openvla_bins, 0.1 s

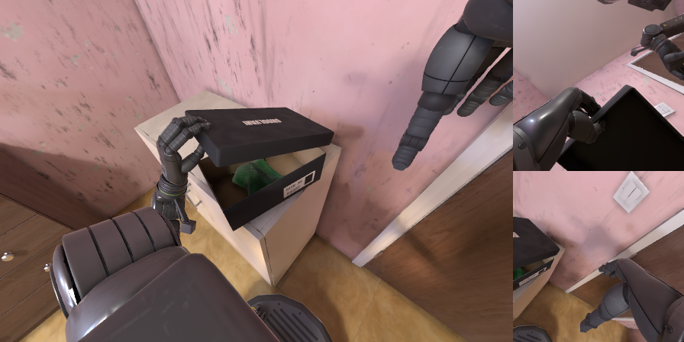R 180 -48 201, 11 65 76, 68 -60 42, 96, tips 15 -12 123, 21 106 124, 4 106 125, -13 107 122, -28 104 102. L -102 -84 380, 72 -68 8, 30 42 85, 1, tips 16 -41 121, 21 -57 124, 4 -56 123, -12 -56 120, -28 -57 108. Camera 484, -11 -64 -76

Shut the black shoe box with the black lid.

128 128 128 128 128 128 255 128 128 128 128 128 128 128 128 128 128 128 128 128 128 128 128 130 130 128 128 128 0 128 128 128 128 128 128 128 128 128 128 128 128 128 128 128
